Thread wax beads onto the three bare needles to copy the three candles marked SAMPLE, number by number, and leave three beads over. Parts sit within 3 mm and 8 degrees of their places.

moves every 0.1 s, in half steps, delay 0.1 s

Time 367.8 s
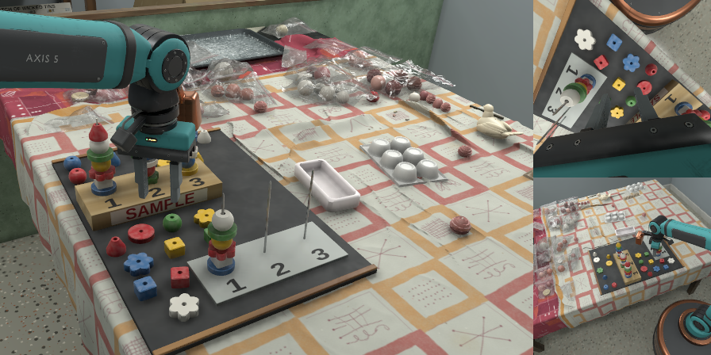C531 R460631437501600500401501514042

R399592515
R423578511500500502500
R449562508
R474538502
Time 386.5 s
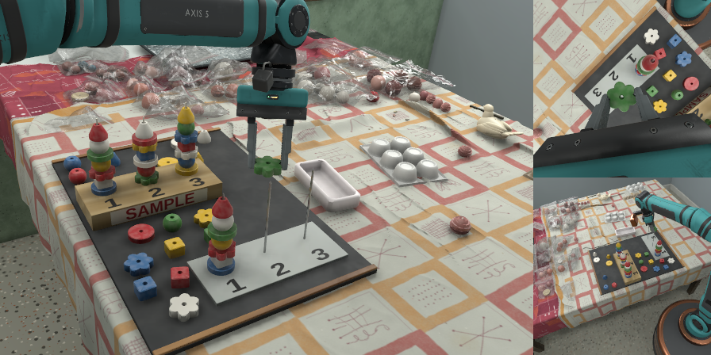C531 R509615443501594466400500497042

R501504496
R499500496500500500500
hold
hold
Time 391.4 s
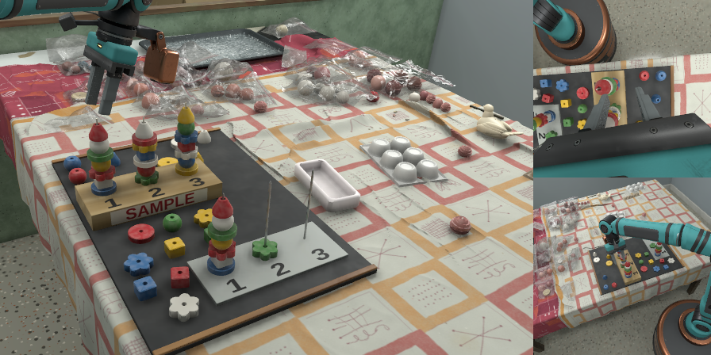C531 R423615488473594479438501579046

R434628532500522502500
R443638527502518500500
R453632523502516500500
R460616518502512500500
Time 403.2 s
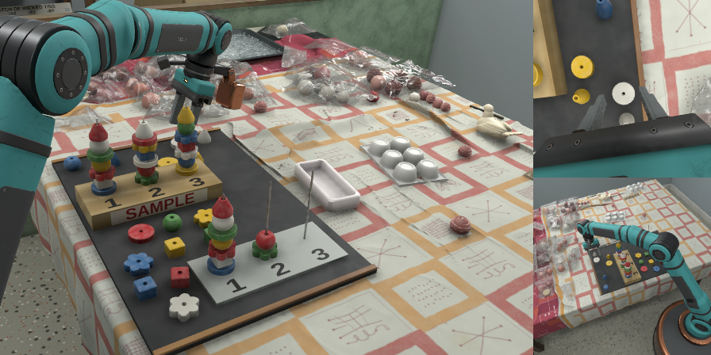C531 R458648542473594479440500580058

hold
hold
R500510498
R500524498
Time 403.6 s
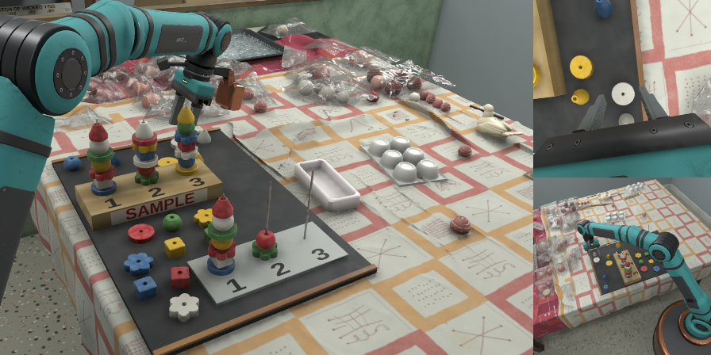C531 R458649542473594480440500580058

R500542498
R500548498
R500542498
R500532498
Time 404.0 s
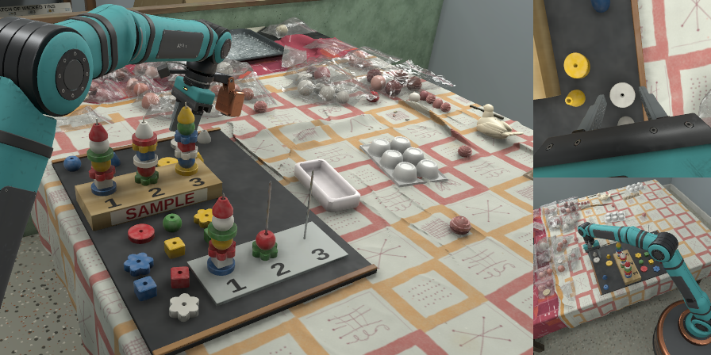C531 R458655542473594480440500580058

hold
hold
R498506498500500500480
hold
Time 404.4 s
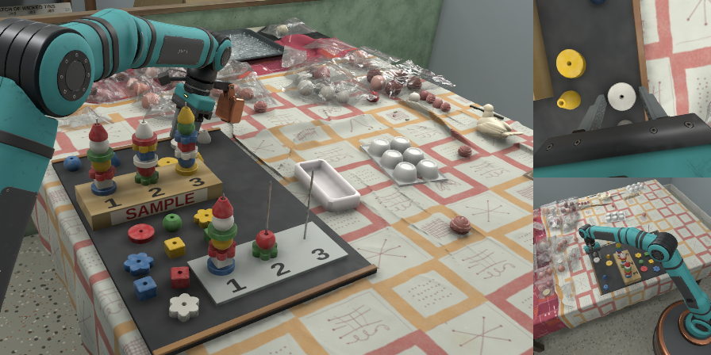C531 R458657542472594480440499580058

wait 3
R501506496498500498492
hold
hold
R501486494
R504462487498498498500
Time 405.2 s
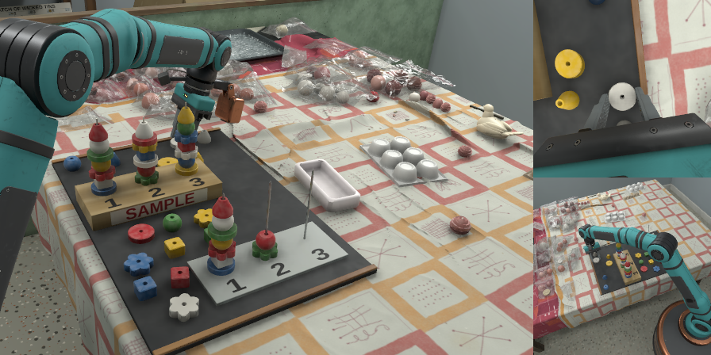C531 R458657542472594480440499580045

R515428467498492498500
R526396444500484500500
R537382424500478500500
R544380413500474500500
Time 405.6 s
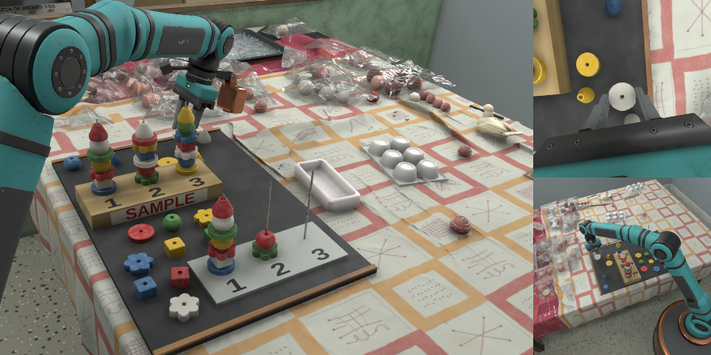C531 R461645536474594478435500576045

R547380408500472500500
R547380406500472500500
R546382404500472500500
R548382402500472500500
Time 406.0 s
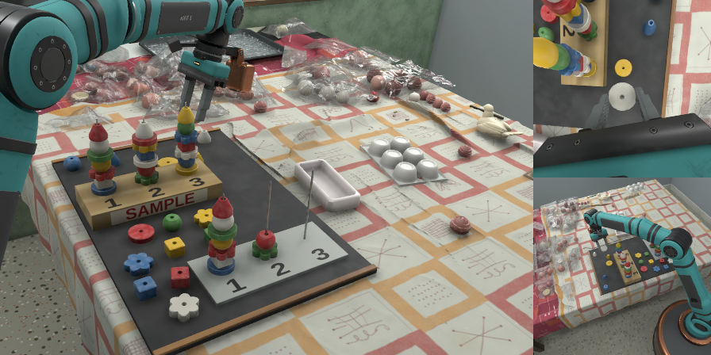C531 R469627522477594475425499566045

R550388398498470500500
R555398391498468498500
R559424380498464498500
R566454371500462498500
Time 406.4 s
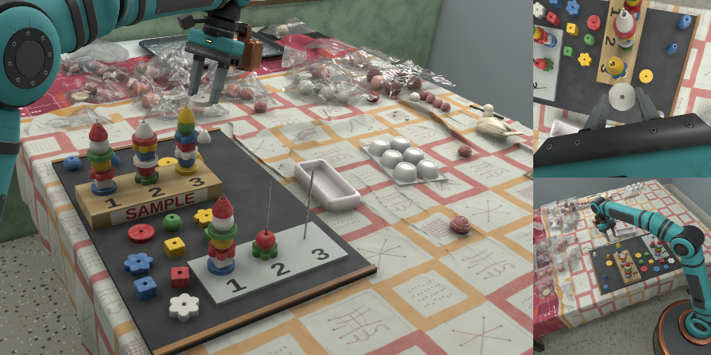C531 R477611506482594471415500552045

R569480362500460500500
R570496360500458500500
R572504358498458500500
R572508358498458498500
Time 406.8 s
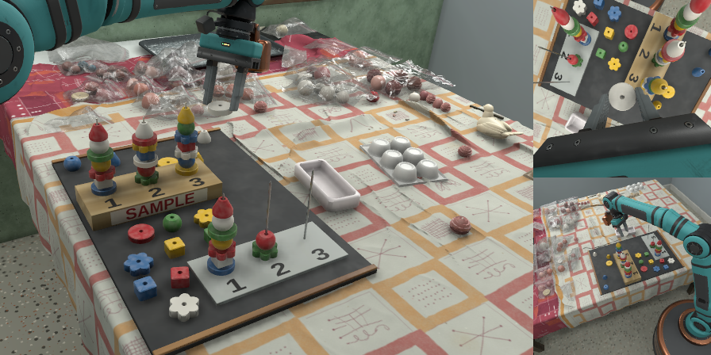C531 R488610484488594468405499532045

R572508358500458498500
R572508358500456498500
R572508358500456498500
R570508360500458498500
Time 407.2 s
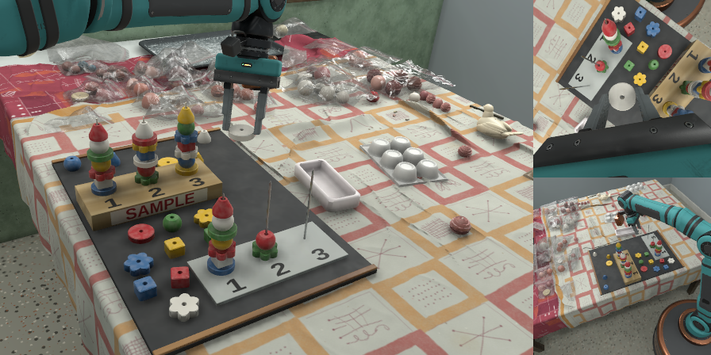C531 R499611463496594466400500510045

R566508371500462498500
R556510387500466500500
R541516419500476500500
R525518450500484498500
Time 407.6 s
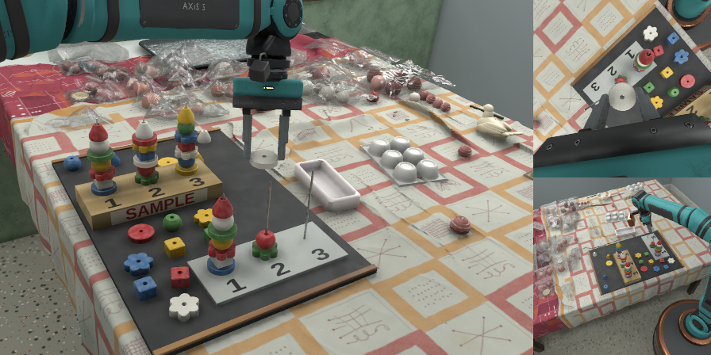C531 R508613445503594466400500491045

R513516476
hold
R501502494
R499498496500500500500
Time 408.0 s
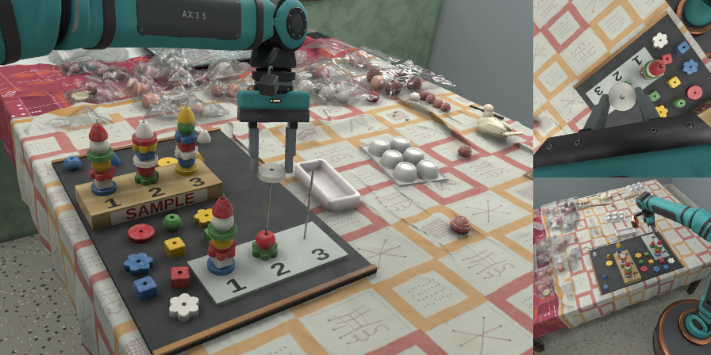C531 R510616442504594466401500488045

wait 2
R497500496
R497504496
R497512496
R500520498
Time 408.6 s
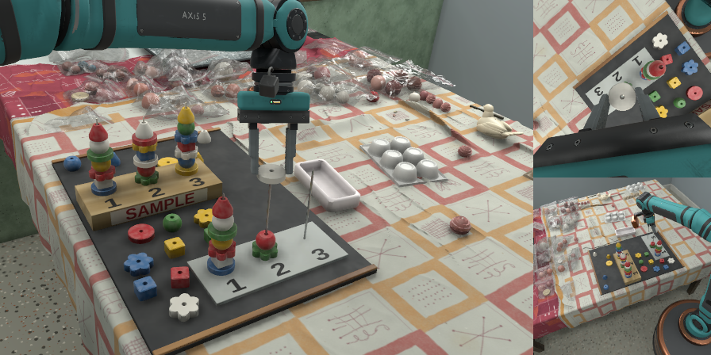C531 R510616442504594466401500488045

R500536498
R500554498
R497582496
R500604498
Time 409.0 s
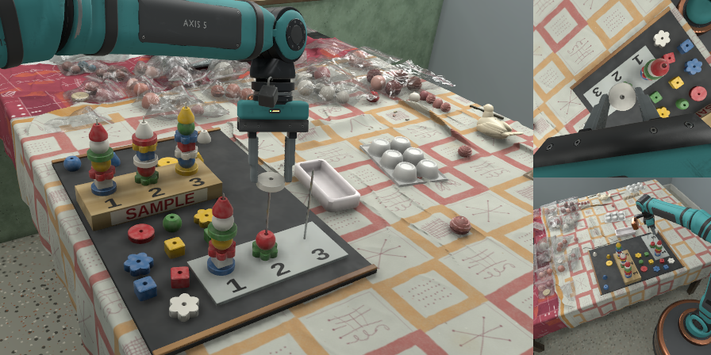C531 R510622442504594466401500488045

R500612498
R500606498
R497582496
R497558496502500500511
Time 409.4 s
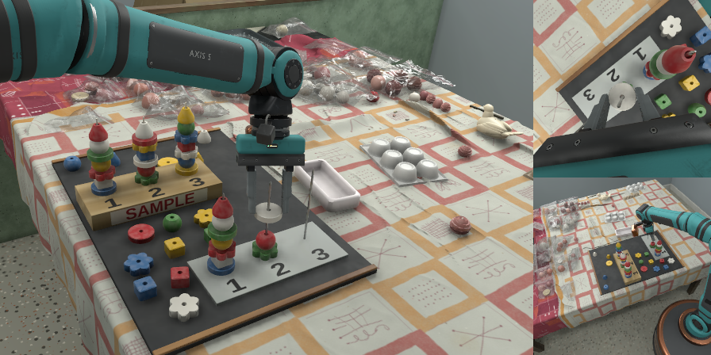C531 R510639442504594466401500488045

R498532498
R500516498
hold
hold
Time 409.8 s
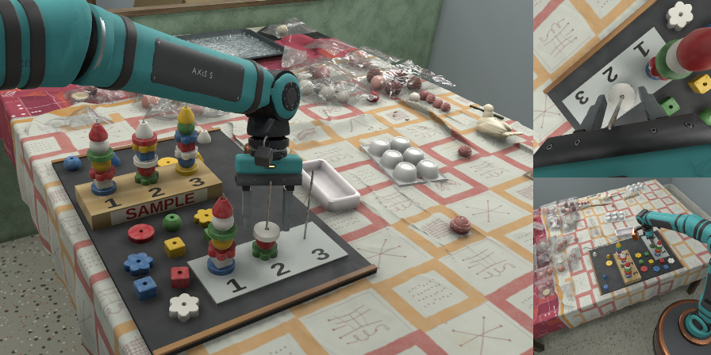C531 R510645442504594466401500488056

hold
hold
R498478498
R498456498
R497418496
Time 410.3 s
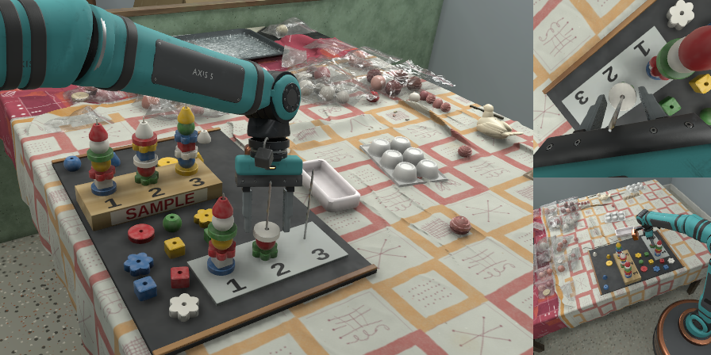C531 R510644442504594466401500488056

R495388497500498500500
R493366493
R486358490500496500497
R467368479500492500500
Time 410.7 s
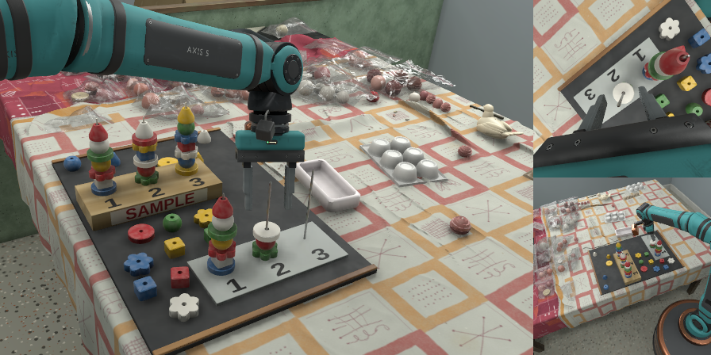C531 R509628441504594467401500487055

R444386466500486500497
R418424450500478500500
R398460436498472500497
R385494430498470500500
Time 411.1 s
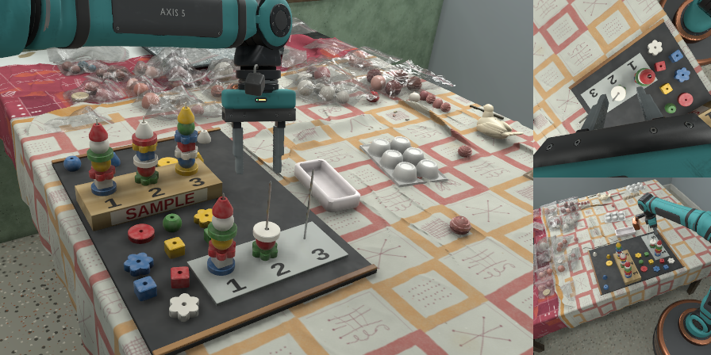C531 R501612436507594467402500479047

R380514429500468500500
R385540430500470500500
R394564437500472500496
R409588445500476500500
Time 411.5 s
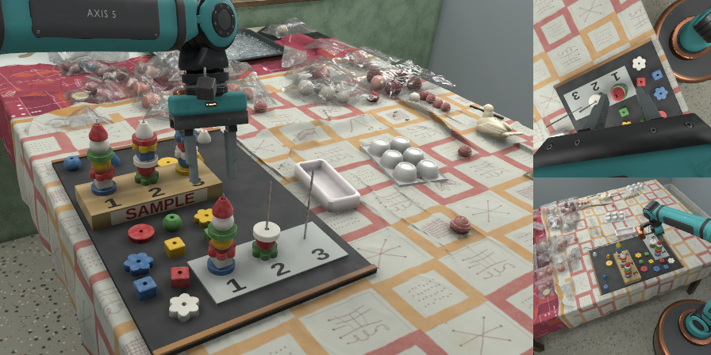C531 R483615426513594468407500463043

R418604451500480502500
R425614455500482502500
R429616458500482502496
R438608461502484500500
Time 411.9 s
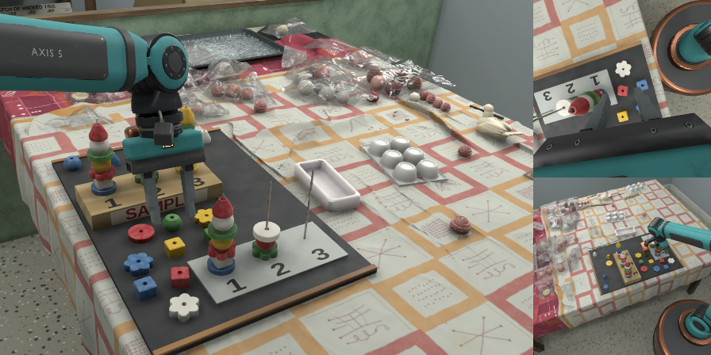C531 R470631418516594469412500453039

R447596467502486500500
R464574477
R478554487
R489530496500498502500
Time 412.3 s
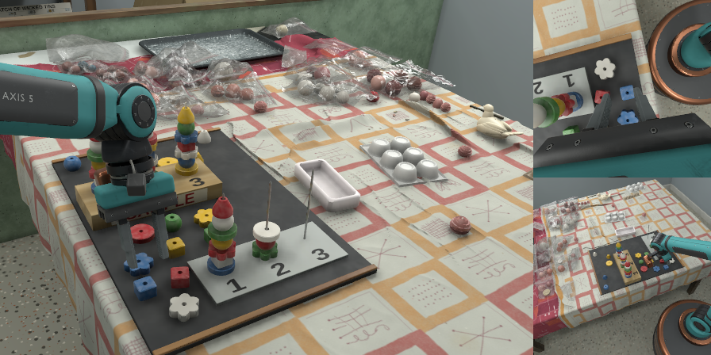C531 R463646414519594471415500447039

R496514499
hold
hold
hold
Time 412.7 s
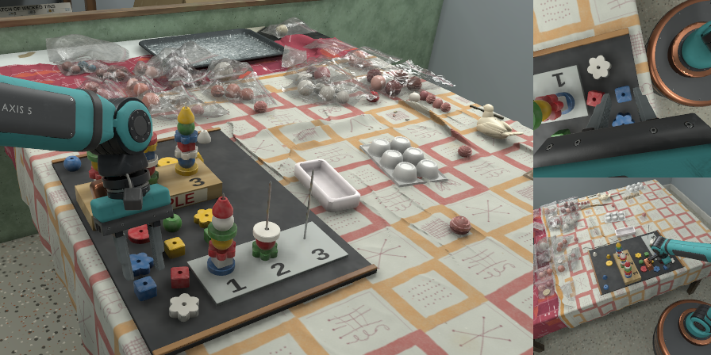C531 R462648414518594471416500446039

R498510498500498500500
R498524498500496500500
R498538498
R500544500
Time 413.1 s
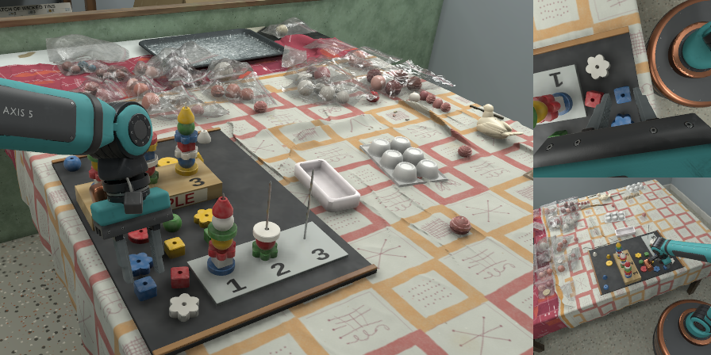C531 R462651414518594471417500445039

R500540500
R500530498
R498516498
R498506498
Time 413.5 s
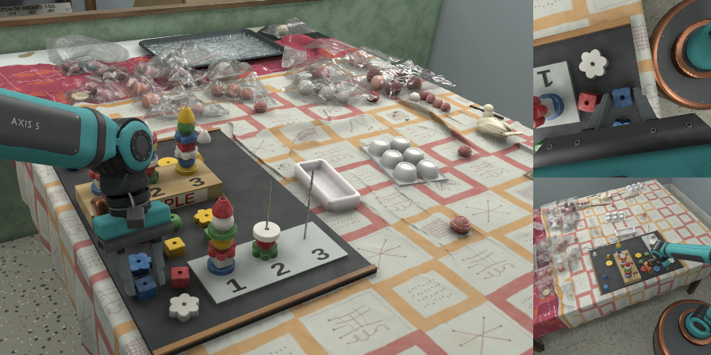C531 R462657414519594471417499445039

hold
R500500500502500500480
hold
hold
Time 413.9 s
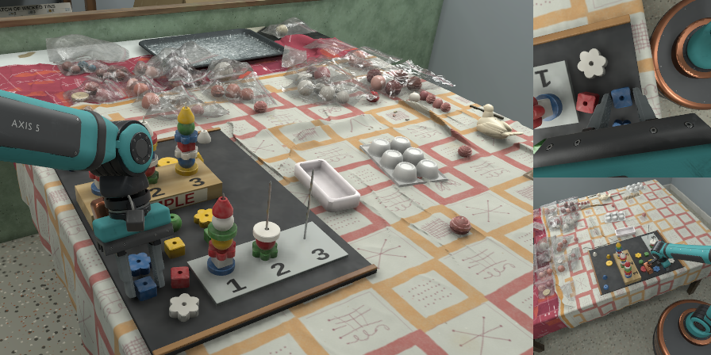C531 R462658414519594472417500445029

R498498498
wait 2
R500480498
R502458500
R518424510
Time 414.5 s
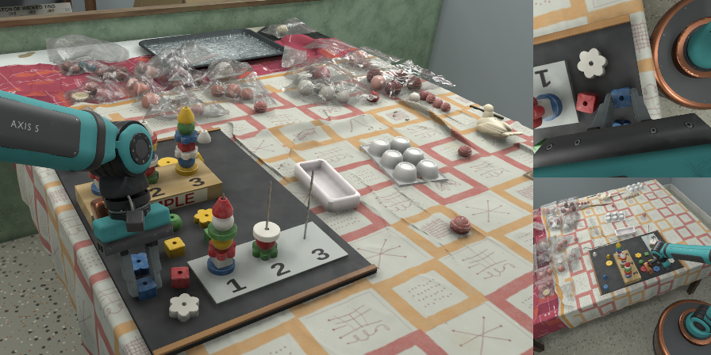C531 R462656414519594472417500445029

R533400519
R551384531498502498500
R562378535
R568378538
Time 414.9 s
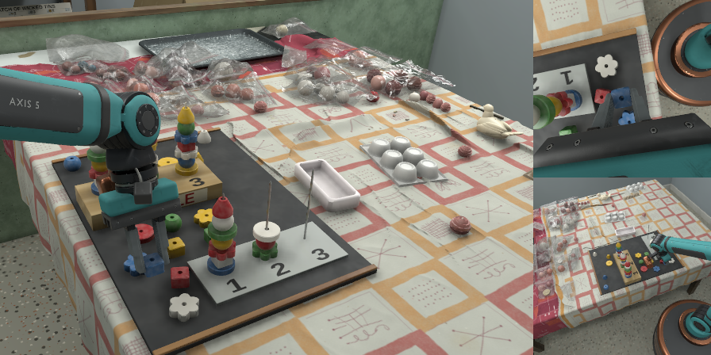C531 R467642417519594472417500445029

R571378540
R575380541500502500500
R579386545
R592408551
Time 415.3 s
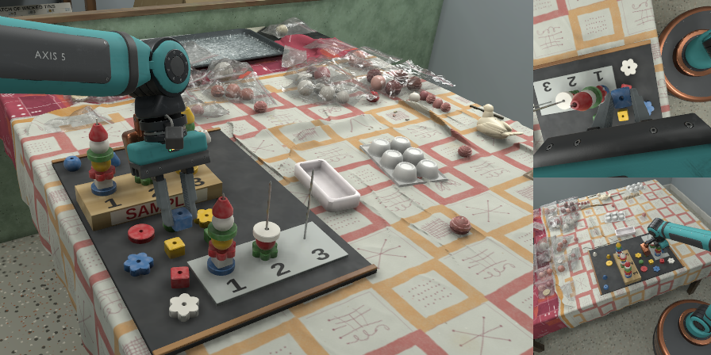C531 R478623423518594472416500446029

R604434559
R617462566500502498500
R619480569
R613494564500502498500
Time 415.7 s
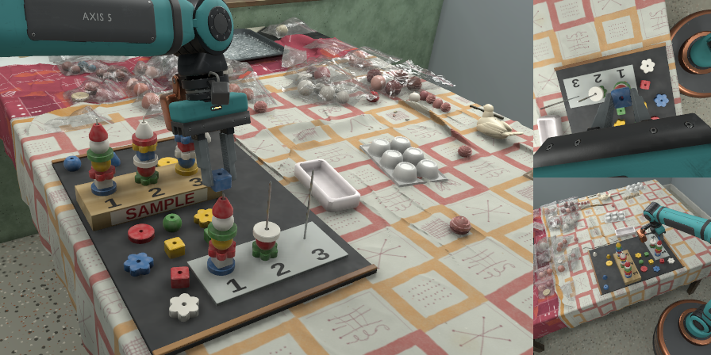C531 R494613433518594472416500446029

R597502556500502498500
R568512538
R539518520
hold
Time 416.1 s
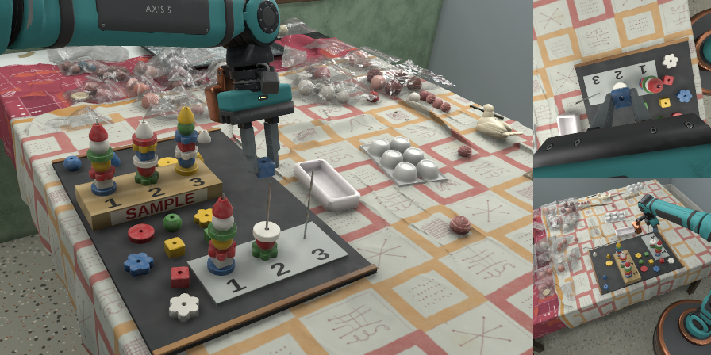C531 R509614441518594471415500447029

R504508499
hold
hold
hold
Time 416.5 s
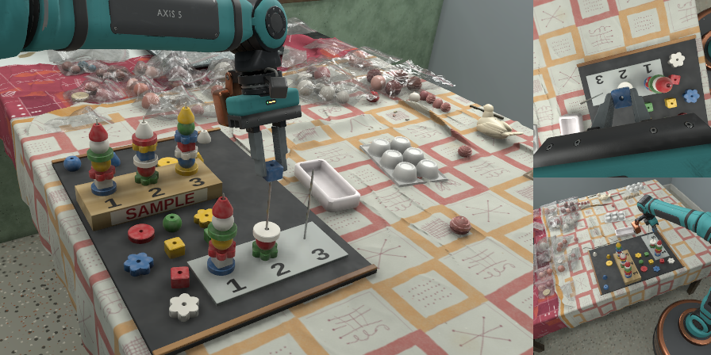C531 R510616442518594471415500447029

hold
R500500498
R500504500
R500512498
R498520498
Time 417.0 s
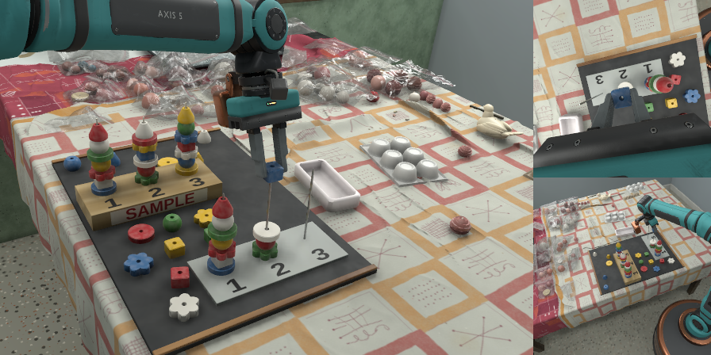C531 R510617442518594471415500447029

R498532498
R498544498
R498570498
R500592498
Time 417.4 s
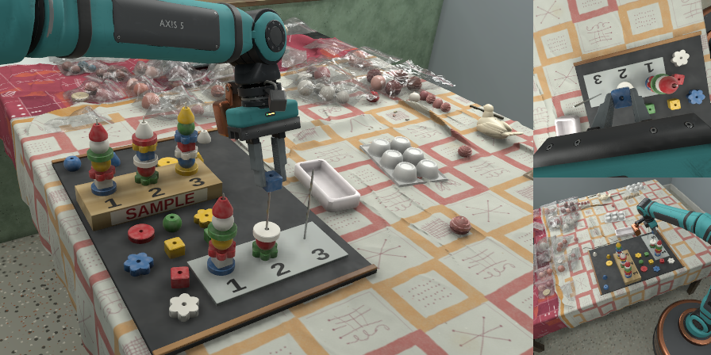C531 R510623442518594471415500447029

R500600498
R500596498
R500576498
R498554498500500500510
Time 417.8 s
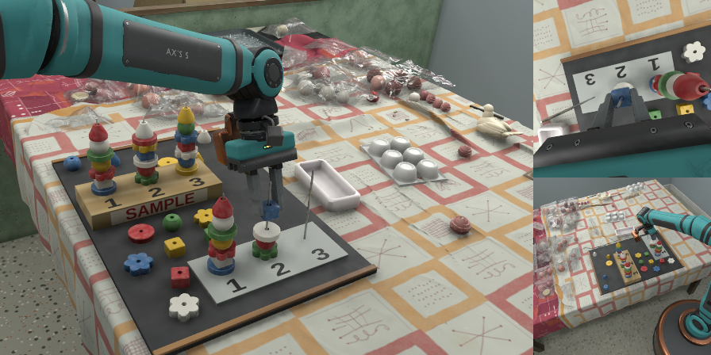C531 R510638442518594471415500447029

R498530498
hold
hold
hold
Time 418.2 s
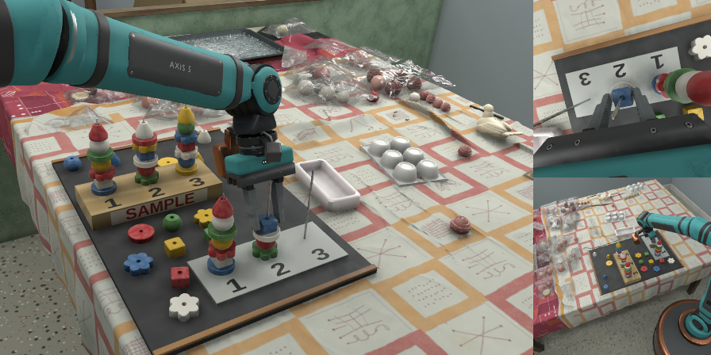C531 R510643442518594471415500448039

hold
R500476498
R498452498
R492412503504506501500
R483384511507512503503
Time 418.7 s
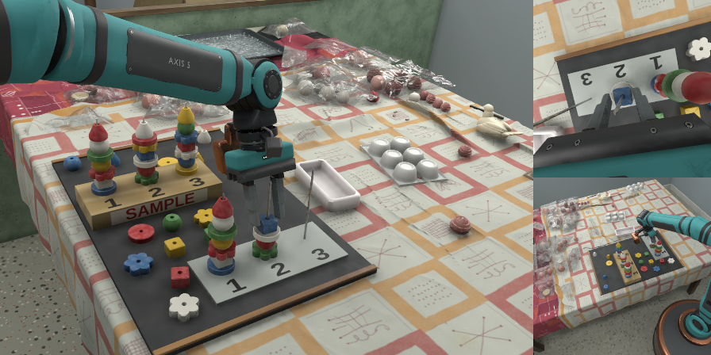C531 R510637442518594471415500448039

R471382522511524504500
R458404532513534506504
R447454540515542508500
R442502543517546508503
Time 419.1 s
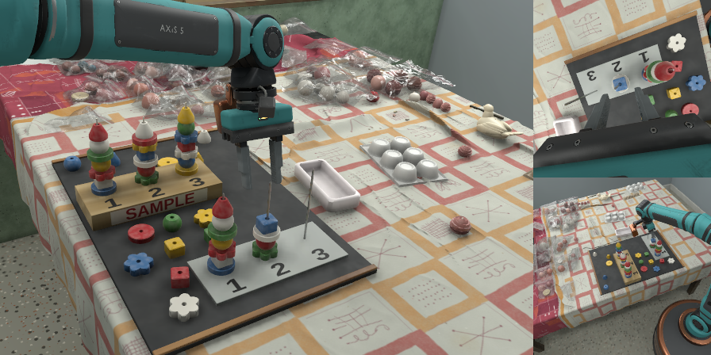C531 R505622447511596475408501462044

R440540545519548507500
R438560548521550505500
R438566548521550505500
R438568548523550503505
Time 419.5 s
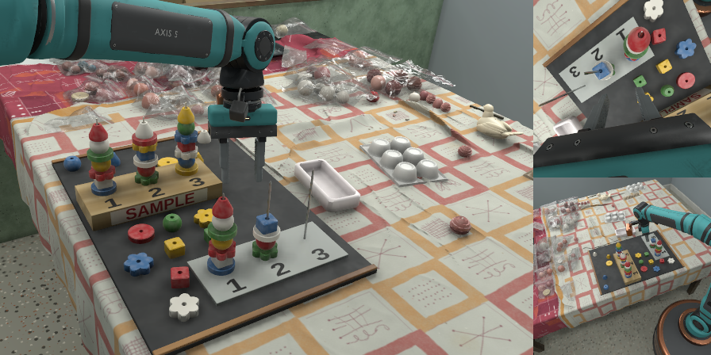C531 R495629454503598483401500487047

R438570548522550501500
R438568548522548499500
R442564545520544499500
R449558538518540497500
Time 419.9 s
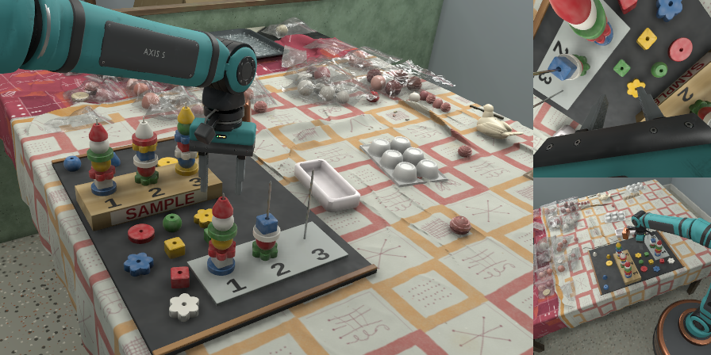C531 R486640462500600494401500513052

R464550528514530498500
R478540515510518499500
R489526506
hold
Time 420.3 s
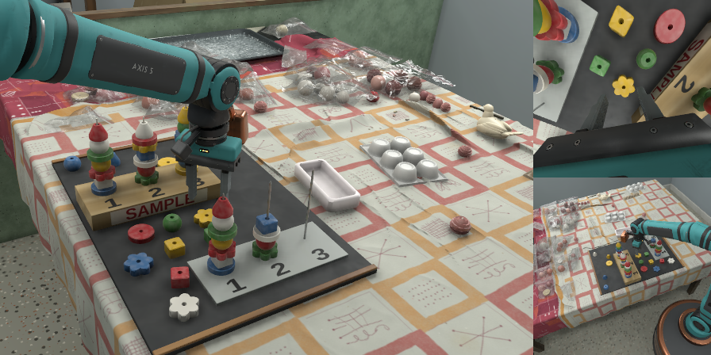C531 R482648466500600499403500526052

hold
hold
hold
R500512498
R498528498500502500500
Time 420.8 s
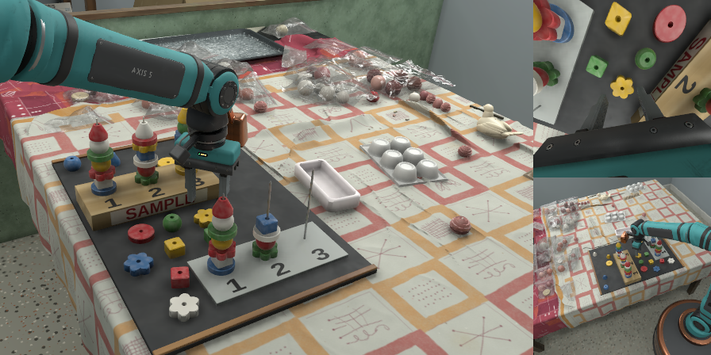C531 R481648466500600500403500526052

R498546498
R498552498
R500546498
R500534498
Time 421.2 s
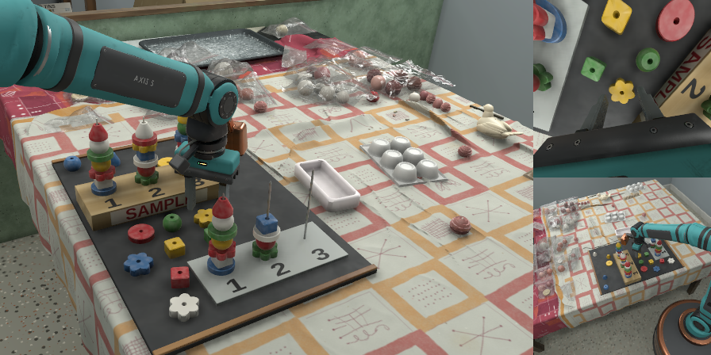C531 R481655466500600500404500527052

R500520498
hold
hold
R500498498500500500482
